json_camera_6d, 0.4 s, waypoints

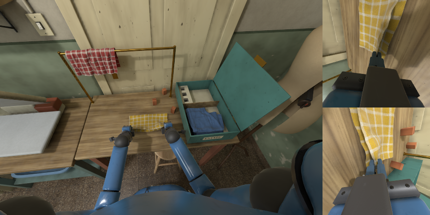R 34 131 900, -13 -13 98, -12 -98 -15, 11. L -217 150 885, -5 -15 99, 5 99 15, 2. Base. Head -6 53. Camera 829, 0 -61 -79
{"right": {"position": [0.034, 0.131, 0.900], "rotation": [-0.984, 0.141, -0.113, -0.124, -0.981, -0.147], "gripper": 0.011}, "left": {"position": [-0.217, 0.150, 0.885], "rotation": [0.998, -0.052, 0.042, 0.046, 0.988, 0.148], "gripper": 0.002}, "base": [0.000, 0.000, 0.000], "head": [-0.099, 0.918]}

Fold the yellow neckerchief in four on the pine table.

{"right": {"position": [0.036, 0.135, 0.903], "rotation": [-0.984, 0.142, -0.112, -0.124, -0.980, -0.155], "gripper": 0.001}, "left": {"position": [-0.217, 0.153, 0.888], "rotation": [0.998, -0.052, 0.042, 0.046, 0.988, 0.148], "gripper": 0.000}, "base": [0.000, 0.000, 0.000], "head": [-0.098, 0.918]}
